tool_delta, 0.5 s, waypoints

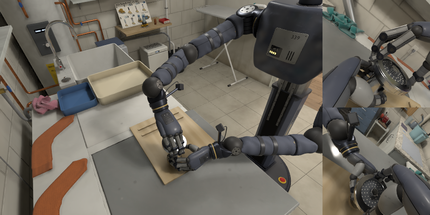R 6 554 460, 0 100 0, 48 0 -87, 91, tips 15 -8 124, 20 99 126, 4 99 125, -13 99 121, -28 101 104. L 7 615 459, -81 28 52, 54 0 84, 46, tips 15 -15 125, 22 -76 126, 4 -78 126, -12 -76 121, -27 -72 109. Base. Camera 684, -5 64 77, 100 8 0

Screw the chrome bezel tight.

R501499501501500575483t500516503i500492501m500500500r500499500l500496502 L500501500500500500485t500463489i499522495m500513497r501506499l500501500 B500500500
